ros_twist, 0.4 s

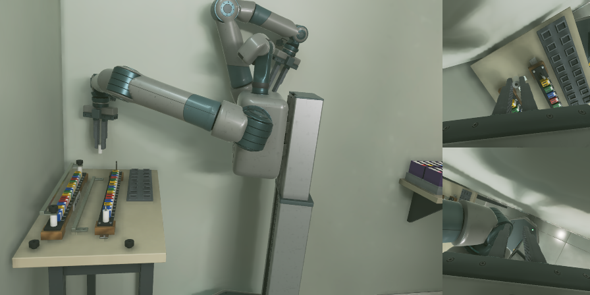R -7 -305 416, 33 -5 -94, -83 -49 -26, 30. L 685 -60 134, 1 0 -100, -100 7 -1, 16. Base. Camera 106 1353 545, 5 -97 -25, -99 -8 9

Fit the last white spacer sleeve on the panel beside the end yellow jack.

right_twist: {linear: {x: -0.001, y: 0.001, z: 0.000}, angular: {x: 0.00, y: 0.00, z: 0.00}}
right_gripper: {position: 0.030}
left_twist: {linear: {x: -0.132, y: 0.041, z: -0.016}, angular: {x: 0.00, y: -0.02, z: 0.60}}
left_gripper: {position: 0.000}
cmd_vel: {linear: {x: 0.000, y: 0.000}, angular: {z: 0.000}}
